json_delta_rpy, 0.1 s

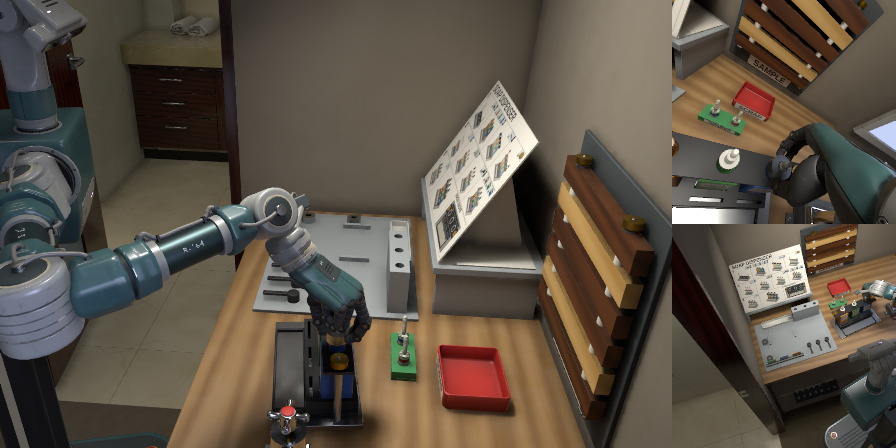R 533 -391 155, 0 1 -100, 89 -45 0, 28, tips 14 26 124, 24 70 125, 7 69 125, -10 43 56, -22 41 51. Base. Camera 375 -1134 750, 18 86 -47, 98 -19 2

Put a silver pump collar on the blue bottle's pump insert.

{"arm": {"position": {"x": -0.1, "y": -0.2, "z": 0.6}, "rotation": {"roll": 0.0, "pitch": 0.1, "yaw": -6.1}, "grip": 0.30, "thumb": {"thumb_x": 1.0, "thumb_y": -1.2, "thumb_z": 0.0}, "index": {"index_x": -0.1, "index_y": 2.3, "index_z": -0.1}, "middle": {"middle_x": 0.0, "middle_y": 2.2, "middle_z": 0.0}}}
